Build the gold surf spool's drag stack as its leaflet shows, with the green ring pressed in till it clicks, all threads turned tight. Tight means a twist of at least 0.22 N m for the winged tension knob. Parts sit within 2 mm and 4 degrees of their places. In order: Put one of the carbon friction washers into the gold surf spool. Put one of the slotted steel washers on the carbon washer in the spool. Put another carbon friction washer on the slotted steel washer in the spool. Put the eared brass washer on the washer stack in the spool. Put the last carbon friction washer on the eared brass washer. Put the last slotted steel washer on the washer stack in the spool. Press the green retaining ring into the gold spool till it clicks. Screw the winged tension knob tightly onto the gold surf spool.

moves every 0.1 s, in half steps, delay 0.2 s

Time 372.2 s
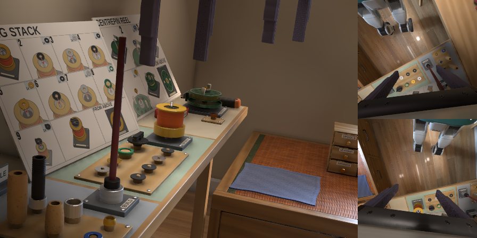C515 R560529522500600500438500421128e625474558 L504536460500600500439500421128e509479386

hold
B501500504
B504500514
B507500528
L499502498 B510500542
R499500498 B513501554
R499500498 L499500498 B516501563
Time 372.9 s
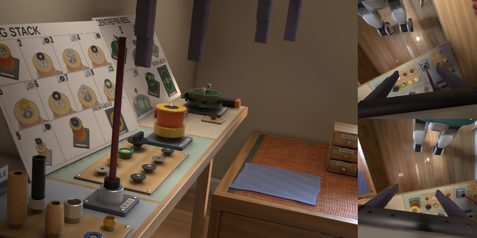C515 R553529519500600500443500418128e618474559 L501536454500600500443500418128e510479382

B517501569
R498500500 B518501573
B518501573
L500500498 B518501571
B516501566
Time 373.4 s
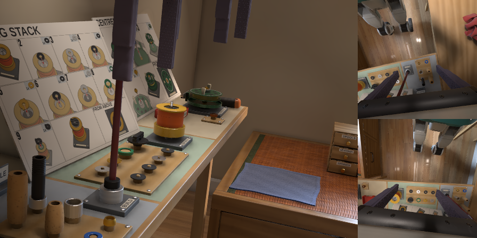C515 R527529502500600500465500406128e582474557 L493536426500600500466500406128e519479359

B514501558
B512501548
L501500502 B509501536
B505500522
R501500502
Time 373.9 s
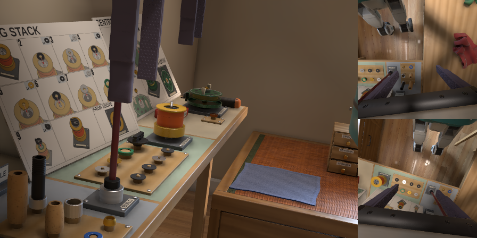C515 R509529481500600500487500401128e548474546 L492536400500600501487501401128e534479339

L501498504
hold
L498500500
R500500500
hold
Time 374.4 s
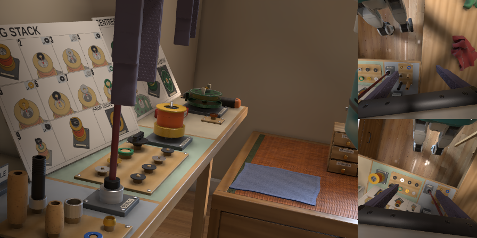C515 R508529479500600500489500401128e543474544 L493536398500600500490500401128e536479337

hold
hold
R500502502500500500460
R501506506500502500460
R500516518500504500460
R499526533500504500460
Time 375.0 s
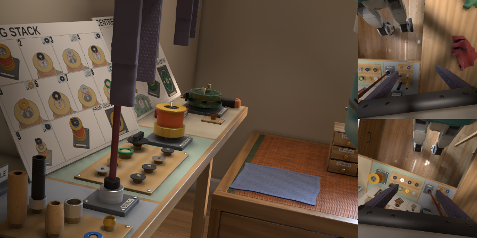C515 R507529480500600500489500401128e543474544 L493536397500600500490500401128e536479337

R499540549500506500460
R498552563500510500460
R497562573500512500460
R498566580500514500477
R499566582500514500500
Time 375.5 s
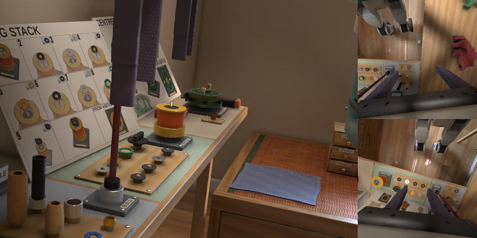C515 R507540492500600500482500402056e547480553 L493536397500600500490500401128e536479337

R500568580500512500500
R499568576500512500500e540524538
R498568569502512500500e536522531
R497566557502508500500
R498568545500506500500
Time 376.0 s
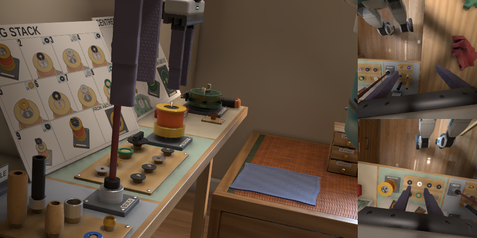C515 R507556512500600499472499404044e558490566 L493536397500600500490500401128e536479337

R499566533500506500500
R501566523
R499564514502502500500
R500562508
R500552502
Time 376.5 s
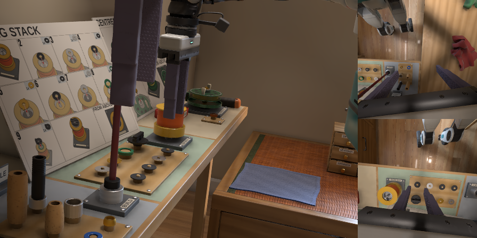C515 R506577523500600500466500406044e563497571 L493536397500600500490500401128e536479337

R500540500
R500524500
R500512500
hold
hold
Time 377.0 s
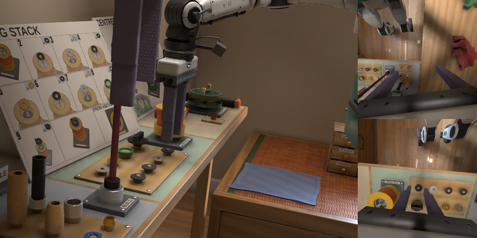C515 R506588524500600500465500406044e563502570 L492536397500600500490500401128e536479337

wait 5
R498508500
R497516497
R495528495
R495534497
R497530497
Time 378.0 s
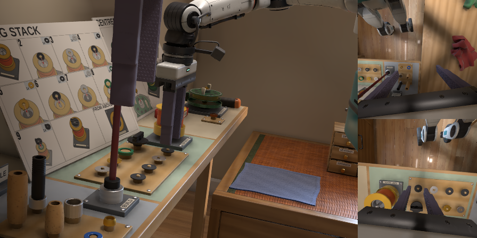C515 R506590524500600500465500406044e562503570 L493536397500600500490500401128e536479337

R499518498
R500508500
hold
hold
R500500500500500500482
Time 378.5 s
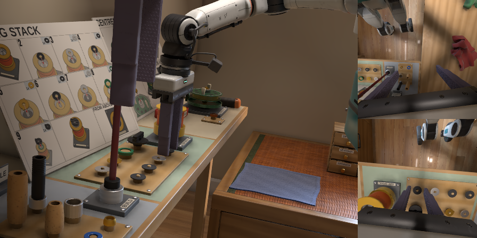C515 R505596523500600500465501406044e560506568 L493536397500600500490500401128e536479337

hold
hold
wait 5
R500496500
R500490500
R500476500e501482502
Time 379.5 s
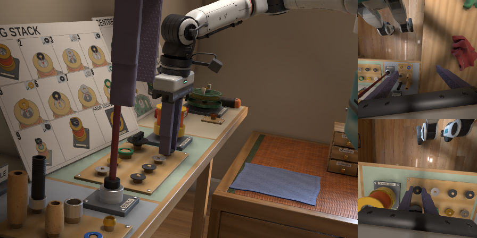C515 R505596523500600500465501406029e560506568 L493536397500600500490500401128e536479337

R500462502500502500500
R500440508500504500500
R502426519498506500500
R502418537498510500500
R499422555500516500500
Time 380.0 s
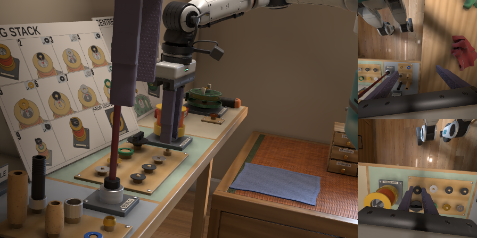C515 R505589523500600500464500407029e562501570 L492536397500600500490500401128e536479337

R499440574500518498500
R501460584500520498500
R502482581500520500500
R500498570502516500500
R499514547502510500500
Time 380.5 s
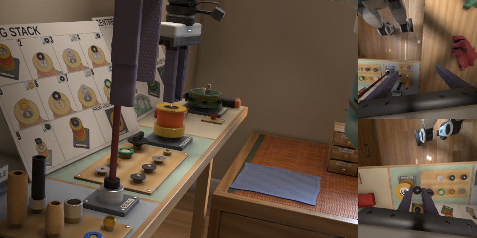C515 R505570538500600499453500412029e572496575 L493536397500600500490500401128e536479337

R500522525502506500500
R500518510
R499510504500502500500
R500504500
hold
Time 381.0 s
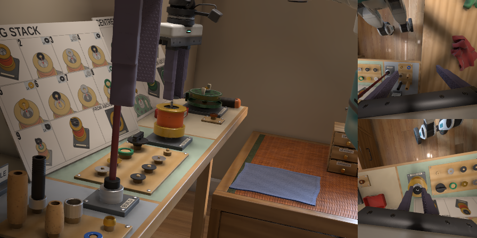C515 R505572551500600500443500418029e576497577 L493536397500600500490500401128e536479337

hold
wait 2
R499502498
R499506498
R500510500
R500514500
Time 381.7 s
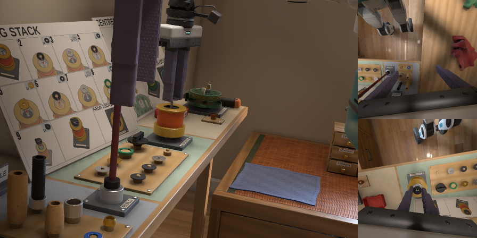C515 R505573551500600500443500418029e576498577 L493536397500600500490500401128e536479337

R500514500
R500514500
R500510500e497496497
R500506500
hold
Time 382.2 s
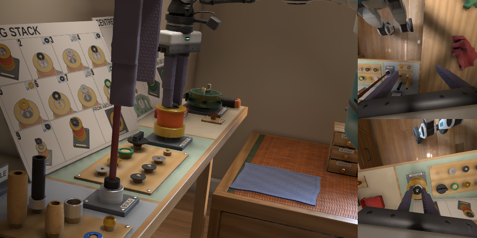C515 R505576551500600500443500418029e575499577 L493536397500600500490500401128e536479337

R500502500500500500510
R500500500500500500507
R500500500
hold
hold
hold
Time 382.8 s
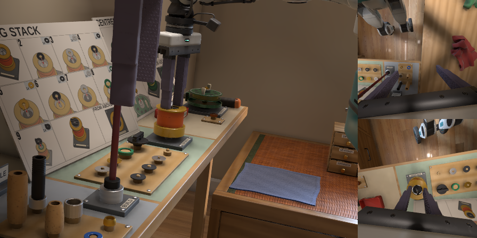C515 R505577551500600500443500418039e575498577 L493536397500600500490500401128e536479337

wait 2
R500498500500500500508
R500492500
R500478500500502500500
R499466494500504500500
R497468469500506500500
R492478439500510500500
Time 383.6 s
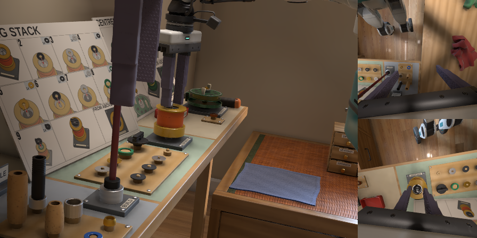C515 R505575551500600500442500418044e575498577 L492536397500600500490500401128e536479337

R491494416500512500500
R489510405500514500500
R491528406500514500500
R492538410500512500500e448506467
R491542416498512500500e447506463
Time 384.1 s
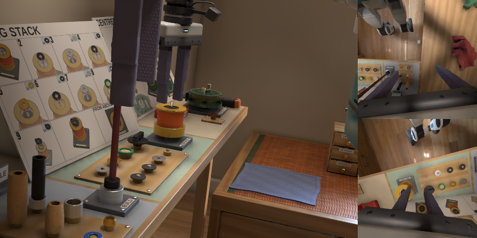C515 R503571534500600500435500424044e567496573 L493536397500600500490500401128e536479337

R492544422498512500500
R494550437500510500500
R494550454500508502500
R496544474498506501500
R498536489
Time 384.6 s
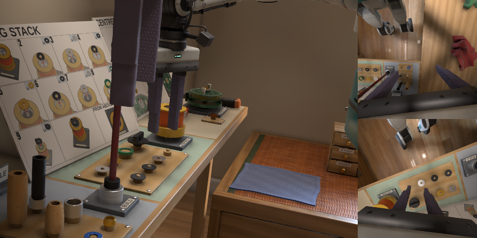C515 R501583512501600501427501432044e554500563 L492536397500600500490500401128e536479337

R500522498500502500500
R500510500
R500504500
hold
hold
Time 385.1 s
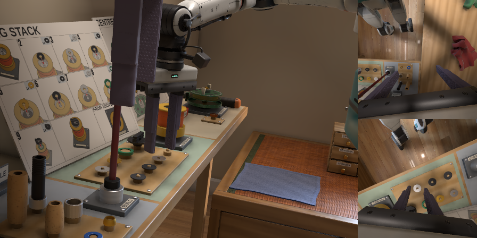C515 R501591509500600500424500435044e551504561 L493536397500600500490500401128e536479337

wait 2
R500504500
R500510500
R500518502
R500522502
R500518500
